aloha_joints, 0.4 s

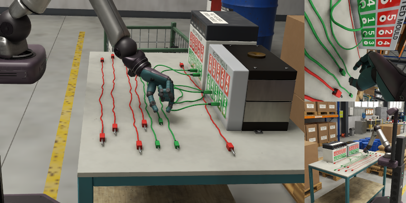R joints 18 41 -6 107 35 -24 -75, 559 -292 49, 0 -68 -73, 100 0 0, 13, tips 15 27 124, 15 66 125, 6 43 74, -10 40 66, -22 39 60. Torso joints 679. Base. Camera 357 -1601 574, 12 93 -36, 99 -11 5
[0.314, 0.723, -0.104, 1.864, 0.613, -0.420, -1.304, 0.13, 0.015, 0.027, 0.124, 0.015, 0.066, 0.125, 0.006, 0.043, 0.074, -0.010, 0.040, 0.066, -0.022, 0.039, 0.060, 0.679, 0.000, 0.000, 0.000]

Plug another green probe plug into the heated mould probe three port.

[0.331, 0.815, -0.074, 1.854, 0.570, -0.499, -1.246, 0.13, 0.015, 0.027, 0.124, 0.015, 0.067, 0.125, 0.006, 0.044, 0.074, -0.010, 0.041, 0.066, -0.021, 0.039, 0.060, 0.679, 0.000, 0.000, 0.000]
